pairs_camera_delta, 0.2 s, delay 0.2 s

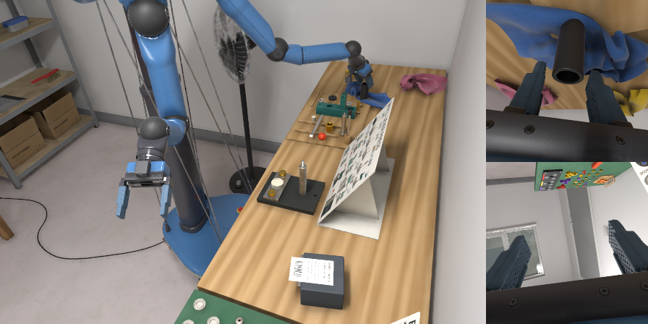R -236 118 880, -2 89 -45, 99 -4 -11, 94. L 569 -369 1743, 49 46 74, -59 -45 67, 49. Base. Camera 1717, -10 -78 -61

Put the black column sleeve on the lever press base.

R: position x=+0 y=+0 z=+0 | L: position x=+1 y=+4 z=+3 rotation rx=+0.1 ry=-0.1 rz=+0.2 grip=-40 | base forward=+0 left=+0 turn_left=+0.0
